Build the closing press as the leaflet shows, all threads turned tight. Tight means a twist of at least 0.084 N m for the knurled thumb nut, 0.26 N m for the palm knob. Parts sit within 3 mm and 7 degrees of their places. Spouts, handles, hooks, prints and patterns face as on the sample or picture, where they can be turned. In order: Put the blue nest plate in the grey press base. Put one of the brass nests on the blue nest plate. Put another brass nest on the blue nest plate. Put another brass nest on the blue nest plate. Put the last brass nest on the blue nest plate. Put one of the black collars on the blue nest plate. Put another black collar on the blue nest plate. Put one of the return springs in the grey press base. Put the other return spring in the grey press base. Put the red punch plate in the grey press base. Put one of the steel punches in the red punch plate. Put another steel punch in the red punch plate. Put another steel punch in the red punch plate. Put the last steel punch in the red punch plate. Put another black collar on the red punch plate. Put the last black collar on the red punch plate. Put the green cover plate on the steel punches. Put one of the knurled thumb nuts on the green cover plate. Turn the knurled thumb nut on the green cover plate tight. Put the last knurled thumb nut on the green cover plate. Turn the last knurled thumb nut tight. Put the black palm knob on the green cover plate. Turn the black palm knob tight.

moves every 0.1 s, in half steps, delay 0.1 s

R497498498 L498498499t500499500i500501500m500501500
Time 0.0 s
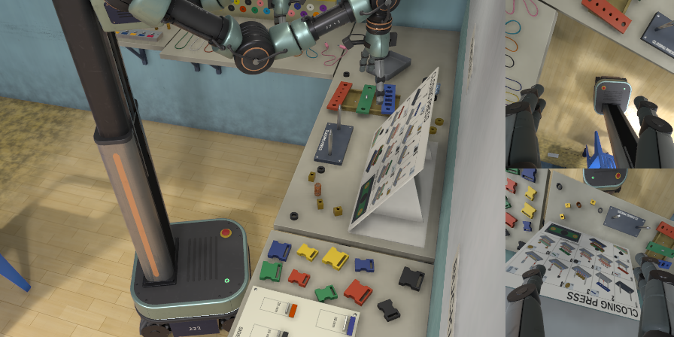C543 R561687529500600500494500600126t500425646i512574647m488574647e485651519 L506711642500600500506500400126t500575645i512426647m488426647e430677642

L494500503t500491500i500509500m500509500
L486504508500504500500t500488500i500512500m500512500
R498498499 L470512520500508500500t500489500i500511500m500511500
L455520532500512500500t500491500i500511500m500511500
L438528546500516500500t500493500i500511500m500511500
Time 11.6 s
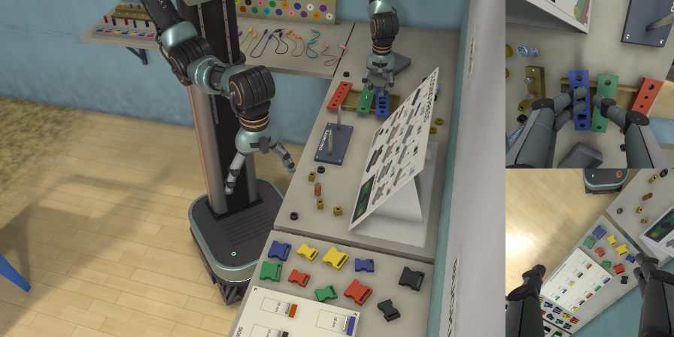C543 R487694455500600500590500543126t500425646i512574647m488574647e449658521 L583749608500600500403500526006t500512646i512488646m488488647e568647674

Lt500499500i500499500m500500499
L500500500t500512500i500489500m500489500
L505506496500498500500t500521500i500480500m500480500
L510510494500496500500t500523500i500479500m500478500
L511514492
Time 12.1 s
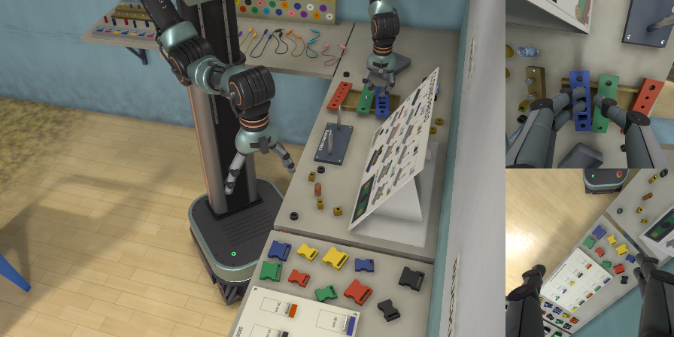C543 R487694455500600500590500543126t500425646i512574647m488574647e449658521 L584749608500600500403500525017t500518646i512483647m488484647e567649673

L510516494500496500500
L509516496
L506516497499496497500
L505518496499496497500i500499500
L504518497500496500500
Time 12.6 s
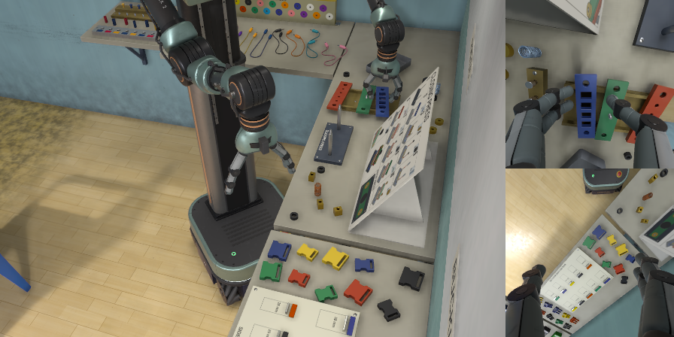C543 R487694455500600500590500543126t500425646i512574647m488574647e449658521 L587754606500600500402500522048t500533646i512468647m488468646e563655671

L504518497
L503520499500498500500
L501520498500496500500
L500520500
L500520500498496499500
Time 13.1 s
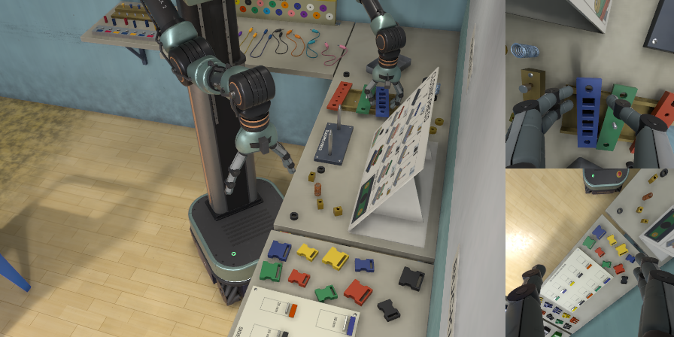C543 R487694455500600500590500543126t500425646i512574647m488574647e449658521 L588760605500600500402500519048t500533646i512468647m488468646e559661668

L499520502
L497520501
L497518501
L497514501
L497510501
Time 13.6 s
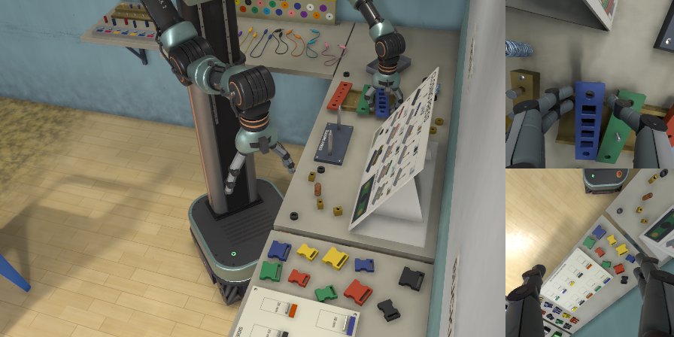C543 R487694455500600500590500543126t500425646i512574647m488574647e449658521 L589765605500600499402500517048t500533646i512468647m488468646e555666665

hold
hold
Lm500499501
Lt500498500i500502500m500500501
Lt500495500i500505500m500504501
hold
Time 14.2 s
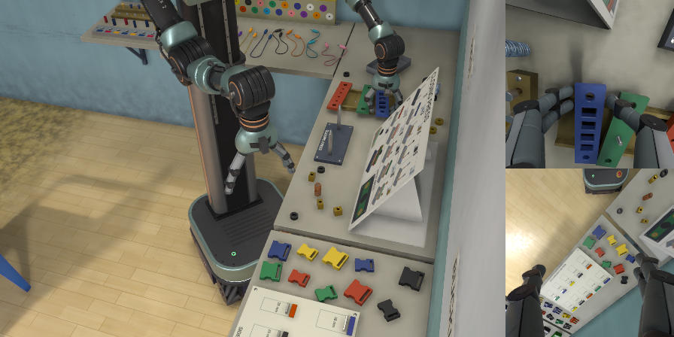C543 R487694455500600500590500543126t500425646i512574647m488574647e449658521 L589767605500600500402501517047t500533646i512469647m488469646e555666665

Lt500495500i500505500
Lt500499500i500501500m500505500
hold
Lm500505500
Lm500505500
hold
Lm500505500
Lt500495498i500504499m500503499
Lt500488497i500508498m500507498
Lt500483495i500513497m500512497
Lt500483495i500514496m500513497
hold
L500500500m500513497
L507500499
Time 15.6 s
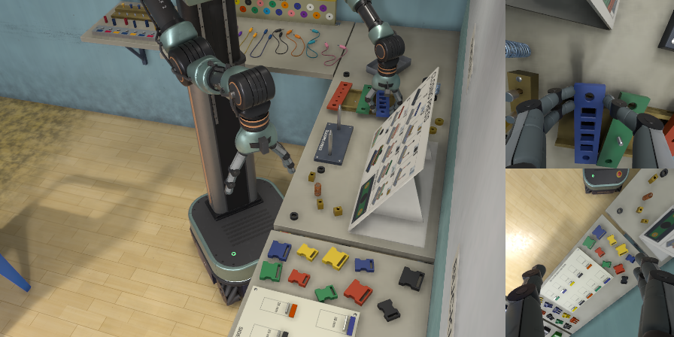C543 R487694455500600500590500543126t500425646i512574647m488574647e449658521 L589767605501600500402501518038t500527645i512472646m488471646e555667665

L515500497
L522498498
L522498498
L517500498
L510500499
